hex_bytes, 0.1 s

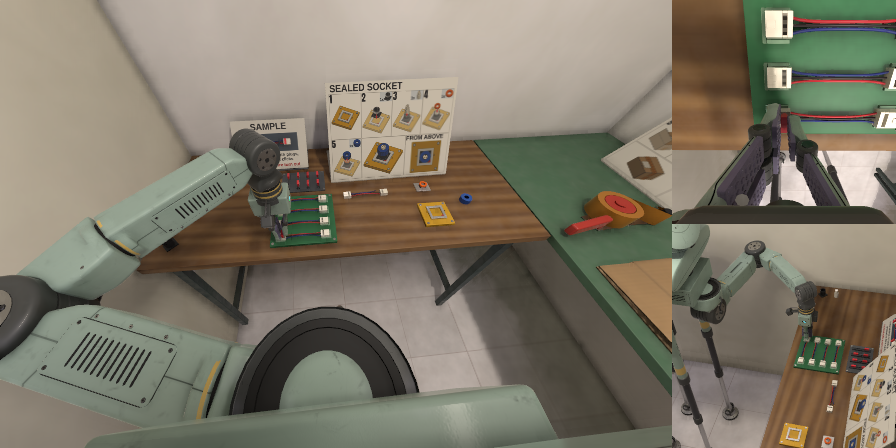R -150 496 358, 0 100 0, 100 0 9, 6. Base. Camera 1323, 0 79 61, 100 0 0

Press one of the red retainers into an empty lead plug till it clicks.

7FF800824800800800FFF800800800
